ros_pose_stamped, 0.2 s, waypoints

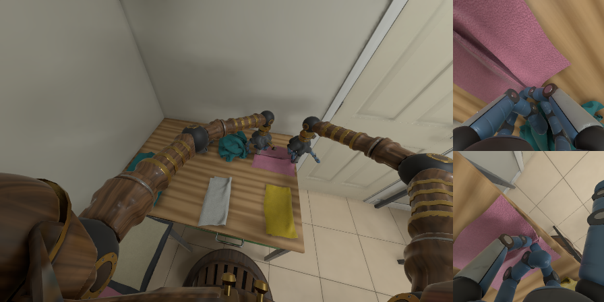R 786 -299 817, 0 0 -100, -100 6 0, 3, tips 0 -4 175, 146 0 157, -1 19 179, 26 0 113. L 797 -75 816, 0 0 -100, -100 5 0, 0, tips 0 0 173, -26 0 114, 0 -14 177, -55 0 179. Base. Head 11 49. Camera 116 12 1593, 64 12 -76, 18 -98 0
right_pose: {position: {x: 0.7859, y: -0.2994, z: 0.8175}, orientation: {x: -0.686, y: 0.728, z: -0.002, w: 0.001}}
right_gripper: {position: 0.0026}
right_thumb: {thumb_x: 0.0000, thumb_y: -0.0036, thumb_z: 0.1750}
right_index: {index_x: 0.1464, index_y: 0.0004, index_z: 0.1571}
right_middle: {middle_x: -0.0005, middle_y: 0.0186, middle_z: 0.1793}
right_ring: {ring_x: 0.0257, ring_y: 0.0000, ring_z: 0.1133}
left_pose: {position: {x: 0.7974, y: -0.0749, z: 0.8155}, orientation: {x: -0.687, y: 0.726, z: 0.001, w: 0.000}}
left_gripper: {position: 0.0000}
left_thumb: {thumb_x: 0.0000, thumb_y: 0.0000, thumb_z: 0.1727}
left_index: {index_x: -0.0256, index_y: -0.0001, index_z: 0.1135}
left_middle: {middle_x: 0.0004, middle_y: -0.0137, middle_z: 0.1773}
left_ring: {ring_x: -0.0547, ring_y: -0.0001, ring_z: 0.1789}
base: {forward: 0.0000, left: 0.0000, turn_left: 0.000}
head: {pan: 0.184, tilt: 0.855}

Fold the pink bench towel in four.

right_pose: {position: {x: 0.7850, y: -0.2984, z: 0.8287}, orientation: {x: -0.685, y: 0.728, z: 0.000, w: 0.002}}
right_gripper: {position: 0.0000}
right_thumb: {thumb_x: 0.0000, thumb_y: 0.0040, thumb_z: 0.1694}
right_index: {index_x: 0.1468, index_y: 0.0004, index_z: 0.1574}
right_middle: {middle_x: 0.0000, middle_y: 0.0083, middle_z: 0.1741}
right_ring: {ring_x: 0.0255, ring_y: 0.0000, ring_z: 0.1128}
left_pose: {position: {x: 0.7972, y: -0.0757, z: 0.8279}, orientation: {x: -0.687, y: 0.726, z: 0.001, w: -0.001}}
left_gripper: {position: 0.0004}
left_thumb: {thumb_x: 0.0000, thumb_y: -0.0031, thumb_z: 0.1706}
left_index: {index_x: -0.0255, index_y: -0.0002, index_z: 0.1135}
left_middle: {middle_x: 0.0004, middle_y: -0.0032, middle_z: 0.1717}
left_ring: {ring_x: -0.0551, ring_y: -0.0001, ring_z: 0.1788}
base: {forward: 0.0001, left: 0.0000, turn_left: 0.000}
